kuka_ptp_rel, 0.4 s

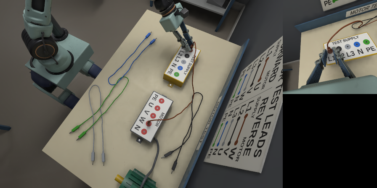R joints -66 32 -26 99 -36 27 76, 562 363 86, 66 0 -75, -1 -100 0, 24. Torso joints 233. Base. Camera 631 -142 700, -21 28 -94, 86 50 -5

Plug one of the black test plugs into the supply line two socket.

PTP_REL {A1 -2.24, A2 -4.34, A3 -0.18, A4 1.45, A5 -0.45, A6 3.46, A7 -0.59}
